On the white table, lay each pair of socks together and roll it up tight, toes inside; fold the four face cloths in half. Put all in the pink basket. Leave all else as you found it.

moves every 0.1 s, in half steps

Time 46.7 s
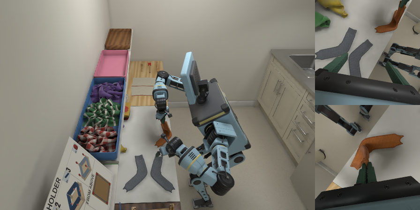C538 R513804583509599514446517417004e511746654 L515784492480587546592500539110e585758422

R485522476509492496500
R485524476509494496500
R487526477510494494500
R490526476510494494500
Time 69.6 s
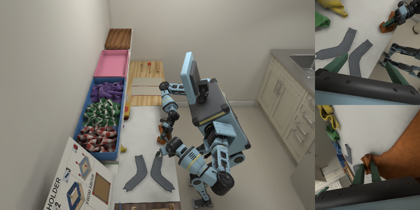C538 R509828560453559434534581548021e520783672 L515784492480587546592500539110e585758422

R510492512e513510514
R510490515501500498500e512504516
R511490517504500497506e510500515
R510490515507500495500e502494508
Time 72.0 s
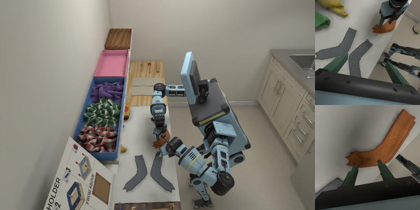C538 R509822560505600507558491581057e506763634 L515784492480587546592500539110e585758422

R500500500
R500502500500500500493
R498504499499500502500
R496506498495500504485
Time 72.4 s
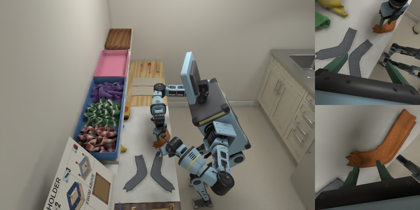C538 R509822560505600506558492581043e506763634 L515784492480587546592500539110e585758422

R496508498493500505500
R495512497493500505484
R496514495492500507500
R495512497492500507492
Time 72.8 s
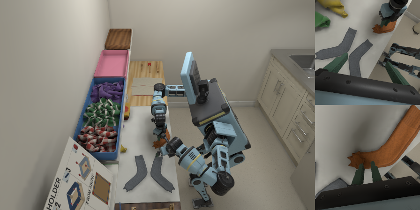C538 R508825559500600500558500582014e506764636 L515784492480587546592500539110e585758422

R495508497493500505500
R496506498495500504500
R498504499
hold
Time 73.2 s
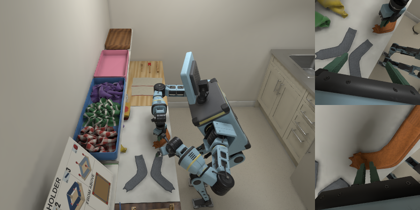C538 R507826559498600497557503582013e506765638 L515784492480587546592500539110e585758422

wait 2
R500502500
R499506502
R496510503
R496510503
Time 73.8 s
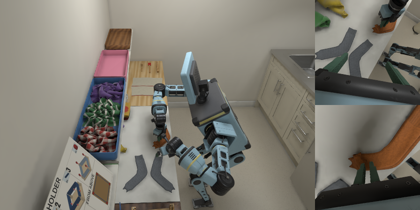C538 R507827559498600497557503582013e506766638 L515784492480587546592500539110e585758422

R497510501
R500510500
R500510500
R500510500
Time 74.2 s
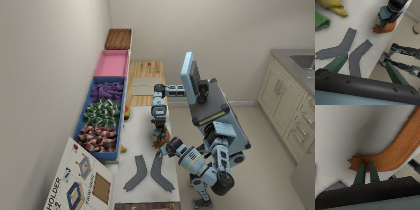C538 R506829559498600497557503582013e506767638 L515784492480587546592500539110e585758422

R500510500
R500510500
R500510500
R500510500
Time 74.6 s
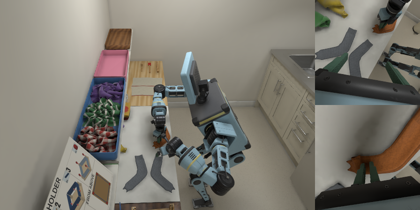C538 R506831559498600497557503582013e506769638 L515784492480587546592500539110e585758422

R500510500
R500510500
R500512500
R500512500
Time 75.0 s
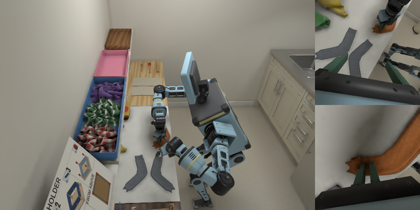C538 R506833559498600497557504582013e506770638 L515784492480587546592500539110e585758422

R500500500
hold
hold
hold
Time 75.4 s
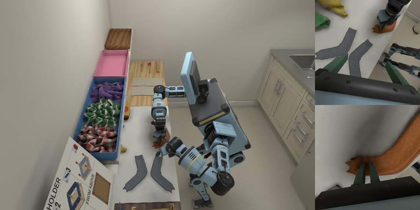C538 R506833559498600497557504582013e506770638 L515784492480587546592500539110e585758422

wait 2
R500500500500500500505
R498500499
R496502498500500500510
R496502495
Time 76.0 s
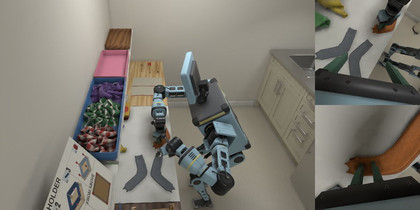C538 R506833559498600497557504582024e506770638 L515784492480587546592500539110e585758422

R497500494500500500506
R497500494
R496502495500500500505
R496502495
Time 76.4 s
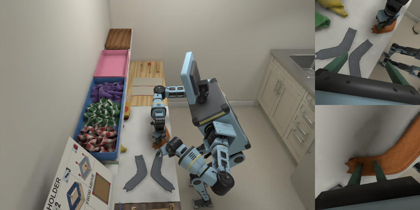C538 R505833558498600497557504582034e506770637 L515784492480587546592500539110e585758422

R496500495500500500506
R496500495
R496502495500500500505
R497502494
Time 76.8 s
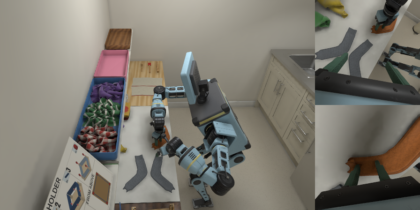C538 R504833557498600497557503582045e506770636 L515784492480587546592500539110e585758422

R497500494500500500506
R496500495
R496502495500500500506
R497502494
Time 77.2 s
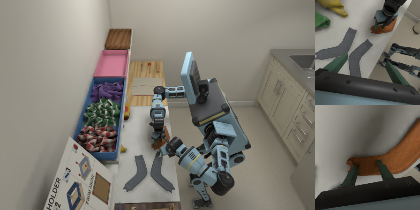C538 R504833556498600497557503582056e506770635 L515784492480587546592500539110e585758422

R497502494
hold
R498500499
hold
hold
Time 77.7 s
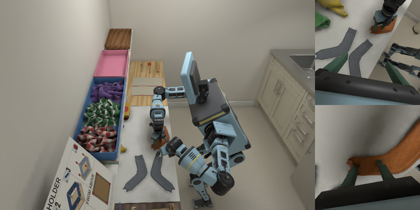C538 R503833555498600497557503582056e506770634 L515784492480587546592500539110e585758422

R500496500501500498497
R500490500502500496495
R501486498504502497500
R500484496504502497500
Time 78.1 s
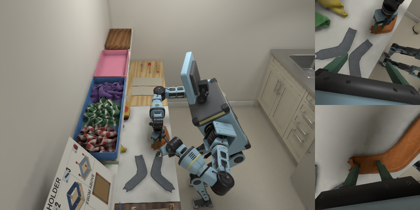C538 R503831555500600499558501581051e506769633 L515784492480587546592500539110e585758422

R498488490505500496500
R497494485505500496500
R497500485504500497500
R497500489503500499500
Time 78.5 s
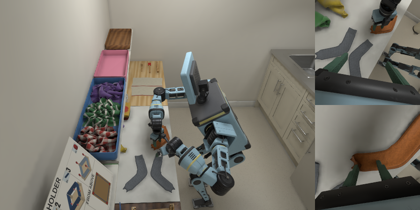C538 R503830552502600502558497581051e506769628 L515784492480587546592500539110e585758422

R498500495
hold
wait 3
R500506500
R500510500
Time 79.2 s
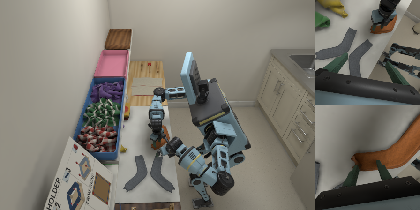C538 R502830551502600503558497581051e506769627 L515784492480587546592500539110e585758422

R500512500
R500512500
R500512500
R500510500
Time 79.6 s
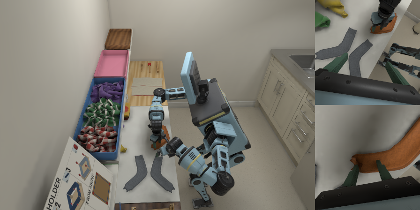C538 R502833551502600503558497581051e506770627 L515784492480587546592500539110e585758422

R500510500500500500497
R500500500
hold
hold
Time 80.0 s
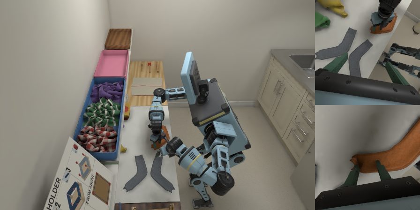C538 R502833551502600502558497581048e506771627 L515784492480587546592500539110e585758422

hold
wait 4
R500504500
hold
R502502501501500498496
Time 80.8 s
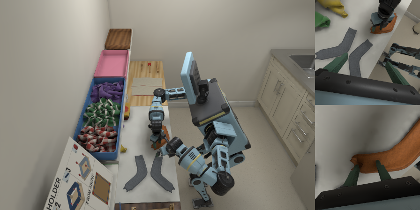C538 R502833551502600502558497581048e506771627 L515784492480587546592500539110e585758422

R502504501
R500504500500500500497
hold
R502504501500500500496
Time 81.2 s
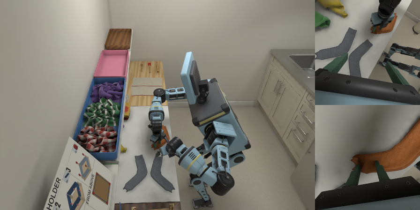C538 R502833551502600502558497581042e506771627 L515784492480587546592500539110e585758422

hold
R499504502501500498497
hold
R500504500501500498496
